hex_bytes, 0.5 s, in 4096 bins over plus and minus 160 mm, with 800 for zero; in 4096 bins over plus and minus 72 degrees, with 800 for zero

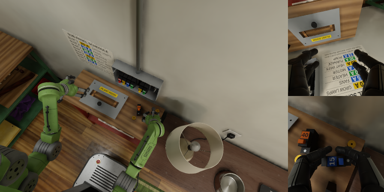R 95 1071 309, -3 82 56, 100 0 5, 6, tips 18 -16 141, 18 6 138, -18 43 147, -18 -43 147. L -340 856 417, 16 82 54, -80 -22 56, 91, tips 18 53 146, 18 -53 147, -18 -53 146, -18 54 147. Base. Camera 1972, 4 92 39, 100 -4 0

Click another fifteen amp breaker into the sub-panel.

99A7FF5B78008008008FA80075683980090986880089584C80077584A800800800800800800478800800800800800800800800800800800800800800800
